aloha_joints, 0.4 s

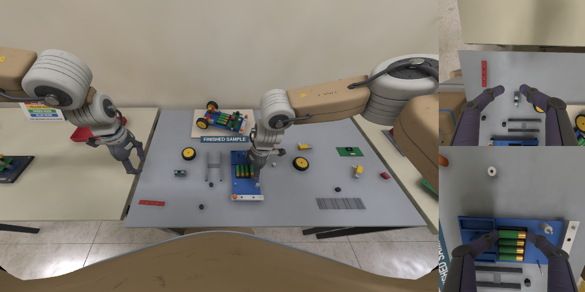R joints 91 11 -113 97 -68 -4 -5, 362 -130 844, 2 0 -100, -100 0 -2, 43, tips 0 -29 146, 0 30 146. L joints 111 38 -118 121 -69 6 -7, 338 269 935, 1 0 -100, 100 7 1, 26, tips 0 22 146, 0 -21 147. Torso joints 523. Base. Head 0 54. Camera 93 1 1382, 58 0 -81, 0 -100 0
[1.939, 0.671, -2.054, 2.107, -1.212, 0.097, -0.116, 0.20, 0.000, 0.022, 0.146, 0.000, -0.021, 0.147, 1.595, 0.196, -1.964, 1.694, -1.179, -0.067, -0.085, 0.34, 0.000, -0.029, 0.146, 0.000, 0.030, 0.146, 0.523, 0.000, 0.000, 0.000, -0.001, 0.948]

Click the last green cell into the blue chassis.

[1.940, 0.672, -2.054, 2.108, -1.212, 0.097, -0.116, 0.20, 0.000, 0.022, 0.147, 0.000, -0.021, 0.147, 1.596, 0.196, -1.963, 1.696, -1.180, -0.068, -0.082, 0.42, 0.000, -0.035, 0.146, 0.000, 0.034, 0.146, 0.523, 0.000, 0.000, 0.000, 0.001, 0.948]
